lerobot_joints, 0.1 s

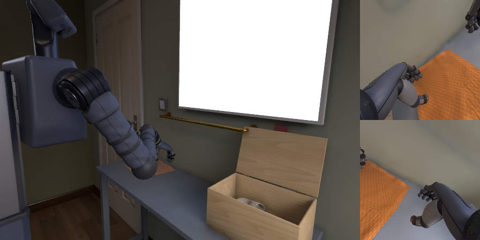R joints 30 10 -46 92 -3 -82 63, 574 -43 102, 6 10 -99, 96 -27 3, 56, tips 15 11 124, 21 82 125, 4 82 126, -13 83 122, -27 85 110. L joints 68 40 -97 77 62 -28 32, 632 176 78, -1 -11 -99, -93 37 -3, 48, tips 14 -15 124, 21 -78 125, 4 -79 125, -13 -79 122, -28 -81 110. Torso joints 799. Camera -224 -815 506, 77 62 -15, 63 -77 1
{"right_j1.pos": 30.2, "right_j2.pos": 9.7, "right_j3.pos": -45.8, "right_j4.pos": 91.8, "right_j5.pos": -2.8, "right_j6.pos": -82.0, "right_j7.pos": 63.1, "right_grip.pos": 59, "right_thumb_x.pos": 15.1, "right_thumb_y.pos": 11.0, "right_thumb_z.pos": 124.4, "right_index_x.pos": 21.2, "right_index_y.pos": 82.3, "right_index_z.pos": 125.3, "right_middle_x.pos": 3.9, "right_middle_y.pos": 82.3, "right_middle_z.pos": 125.7, "right_ring_x.pos": -13.0, "right_ring_y.pos": 83.1, "right_ring_z.pos": 121.9, "right_little_x.pos": -27.3, "right_little_y.pos": 85.4, "right_little_z.pos": 109.6, "left_j1.pos": 68.1, "left_j2.pos": 39.6, "left_j3.pos": -96.9, "left_j4.pos": 76.8, "left_j5.pos": 62.1, "left_j6.pos": -28.3, "left_j7.pos": 32.3, "left_grip.pos": 50, "left_thumb_x.pos": 14.4, "left_thumb_y.pos": -15.2, "left_thumb_z.pos": 124.1, "left_index_x.pos": 21.2, "left_index_y.pos": -78.3, "left_index_z.pos": 125.3, "left_middle_x.pos": 4.2, "left_middle_y.pos": -78.5, "left_middle_z.pos": 125.0, "left_ring_x.pos": -12.8, "left_ring_y.pos": -78.8, "left_ring_z.pos": 121.6, "left_little_x.pos": -27.8, "left_little_y.pos": -81.2, "left_little_z.pos": 109.5, "t1.pos": 799.0}

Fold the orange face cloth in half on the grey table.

{"right_j1.pos": 31.0, "right_j2.pos": 6.2, "right_j3.pos": -47.3, "right_j4.pos": 87.0, "right_j5.pos": -5.2, "right_j6.pos": -80.6, "right_j7.pos": 65.6, "right_grip.pos": 59, "right_thumb_x.pos": 15.1, "right_thumb_y.pos": 11.0, "right_thumb_z.pos": 124.4, "right_index_x.pos": 21.1, "right_index_y.pos": 81.7, "right_index_z.pos": 125.3, "right_middle_x.pos": 3.9, "right_middle_y.pos": 81.7, "right_middle_z.pos": 125.7, "right_ring_x.pos": -13.0, "right_ring_y.pos": 83.6, "right_ring_z.pos": 121.9, "right_little_x.pos": -27.1, "right_little_y.pos": 84.8, "right_little_z.pos": 109.6, "left_j1.pos": 68.2, "left_j2.pos": 40.3, "left_j3.pos": -96.9, "left_j4.pos": 75.1, "left_j5.pos": 65.3, "left_j6.pos": -27.6, "left_j7.pos": 29.7, "left_grip.pos": 55, "left_thumb_x.pos": 15.0, "left_thumb_y.pos": -13.4, "left_thumb_z.pos": 124.1, "left_index_x.pos": 21.2, "left_index_y.pos": -80.8, "left_index_z.pos": 125.3, "left_middle_x.pos": 4.2, "left_middle_y.pos": -80.2, "left_middle_z.pos": 125.0, "left_ring_x.pos": -12.8, "left_ring_y.pos": -80.8, "left_ring_z.pos": 121.6, "left_little_x.pos": -27.7, "left_little_y.pos": -83.5, "left_little_z.pos": 109.5, "t1.pos": 799.2}
